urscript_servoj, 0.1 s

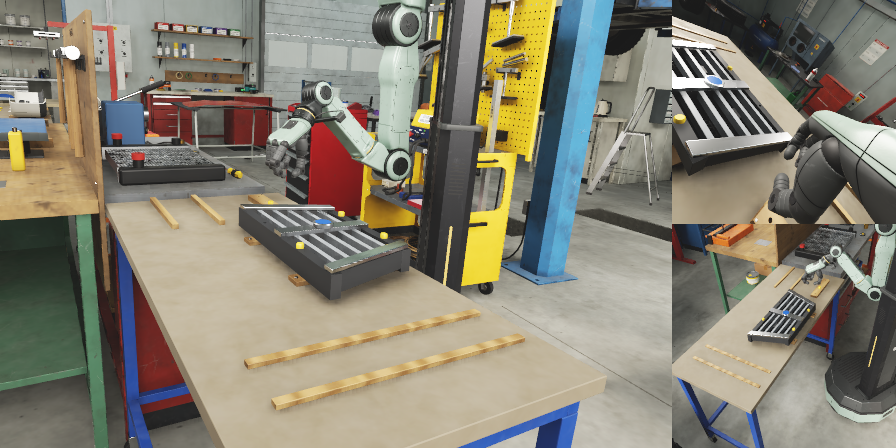R joints -31 -8 142 17 -94 -15, 359 262 120, 3 9 -100, 59 81 9, 13, tips 22 34 129, 23 79 130, 8 53 89, -13 49 80. Torso joints 685. Base. Camera 206 1646 398, 1 -96 -28, -100 -3 5
servoj([-0.5429, -0.1453, 2.4712, 0.2889, -1.6361, -0.2667])
rq_move(226)
set_thumb([0.022, 0.034, 0.129])
set_index([0.023, 0.079, 0.130])
set_middle([0.008, 0.053, 0.089])
set_ring([-0.013, 0.049, 0.080])
set_torso([0.685])
set_base([0.000, 0.000, 0.0000])

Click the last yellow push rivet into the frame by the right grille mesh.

servoj([-0.3748, -0.1408, 2.4293, 0.4372, -1.6516, -0.4602])
set_thumb([0.022, 0.034, 0.128])
set_middle([0.008, 0.053, 0.090])
set_ring([-0.013, 0.048, 0.079])
set_base([0.000, 0.000, 0.0001])
